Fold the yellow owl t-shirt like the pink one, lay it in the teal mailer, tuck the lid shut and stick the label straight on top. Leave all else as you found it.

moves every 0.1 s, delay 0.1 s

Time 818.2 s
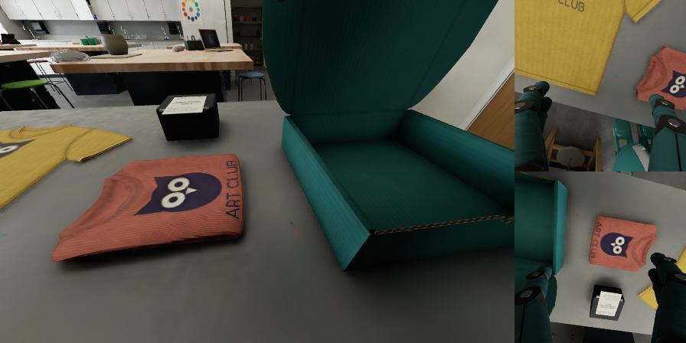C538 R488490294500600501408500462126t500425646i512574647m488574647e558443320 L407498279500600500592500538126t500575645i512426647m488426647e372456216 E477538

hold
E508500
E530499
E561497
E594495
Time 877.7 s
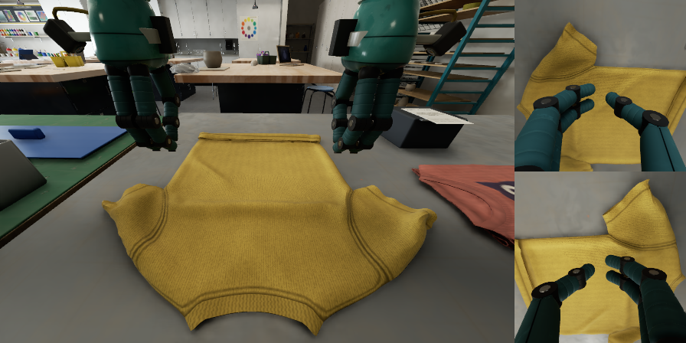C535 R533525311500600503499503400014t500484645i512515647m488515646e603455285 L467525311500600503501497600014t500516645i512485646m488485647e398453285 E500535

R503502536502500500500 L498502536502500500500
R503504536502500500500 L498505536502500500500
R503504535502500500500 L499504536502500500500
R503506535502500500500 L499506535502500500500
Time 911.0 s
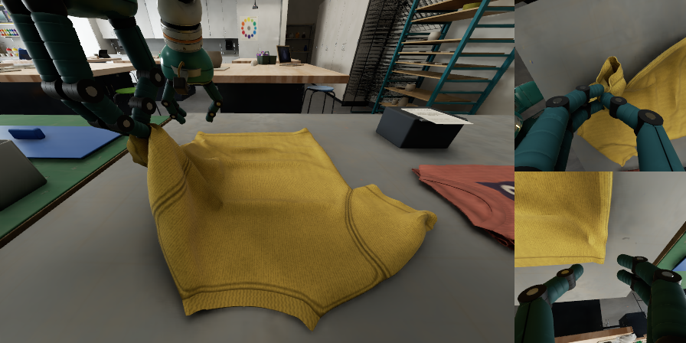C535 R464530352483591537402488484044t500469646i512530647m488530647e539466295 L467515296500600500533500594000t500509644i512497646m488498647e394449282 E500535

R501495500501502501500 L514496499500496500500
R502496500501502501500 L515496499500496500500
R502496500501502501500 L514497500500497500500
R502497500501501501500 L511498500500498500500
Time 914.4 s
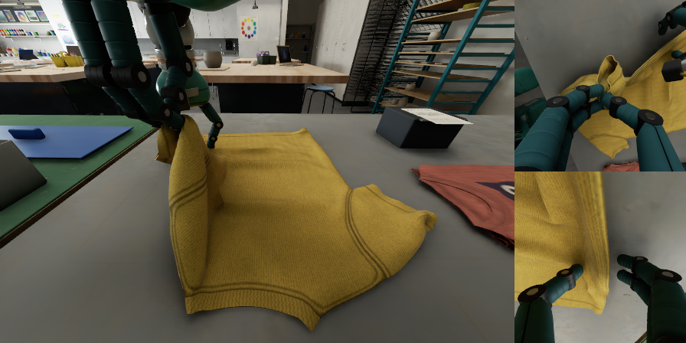C535 R466542337497600508406500467044t500469646i512530647m488530647e529472291 L476513295500600500525500597000t500509644i512497646m488498647e403447287 E500535

hold
hold
hold
R500501501499500500500t500506500i500494500m500495500
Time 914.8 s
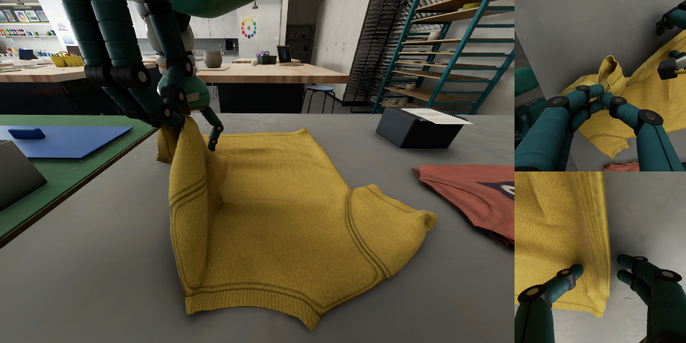C535 R466544337497600509406500467044t500469646i512530647m488530647e528473291 L476513295500600500525500597000t500509644i512497646m488498647e403447287 E500535

R501501501
R501501501499500500500t500506500i500494500m500495500
Rt500506500i500494500m500495500
R501501500499500500500t500506500i500494500m500495500
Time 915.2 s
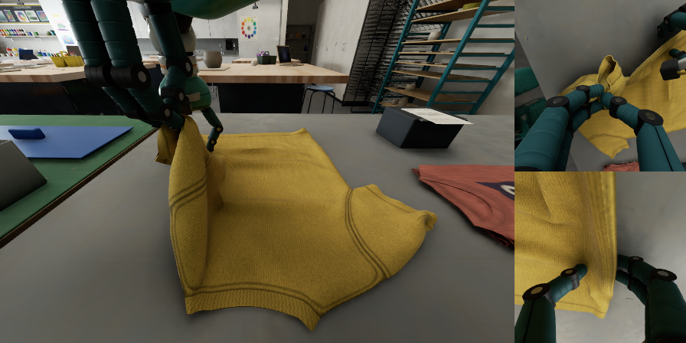C535 R466544338497600507406500467033t500475646i512524647m488525647e528473290 L476513295500600500525500597000t500509644i512497646m488498647e403447287 E500535

R502500500t500506500i500494500m500495500
R502500501t500506500i500494500m500495500
Rt500506500i500494500m500495500
R501501500t500506500i500494500m500495500
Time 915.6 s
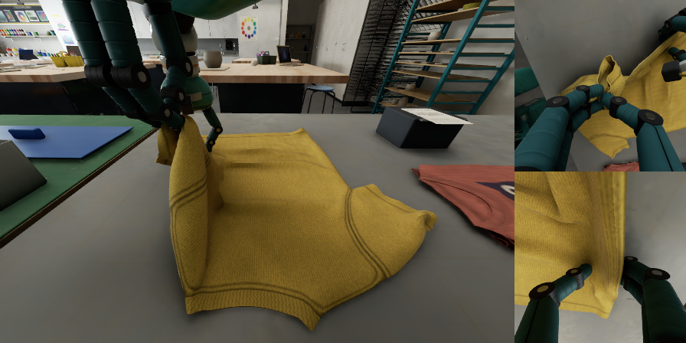C535 R467544338497600507406500467018t500482646i512517647m488519647e528473290 L476513295500600500525500597000t500509644i512497646m488498647e403447287 E500535

R502501500t500506500i500494500m500495500
Rt500506500i500494500m500495500
R501501500t500506500i500494500m500495500
R501500500t500506500i500494500m500494500
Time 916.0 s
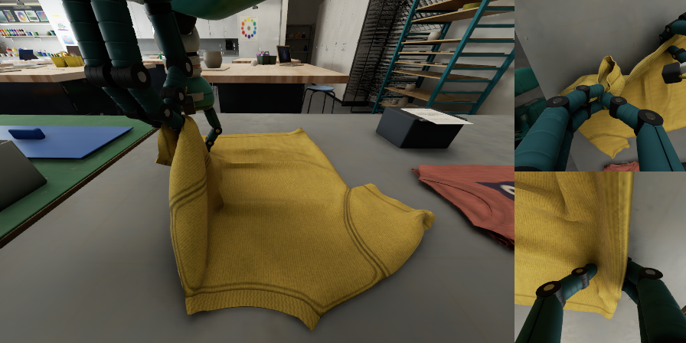C535 R467544338497600507406500467007t500488646i512511647m488514647e529473291 L476513295500600500525500597000t500509644i512497646m488498647e403447287 E500535

R502501500t500506500i500493500m500494500
R501501500t500506499i500493499m500494499
Rt500507499i500493499m500494499
Rt500502499m500493500
Ri500496498
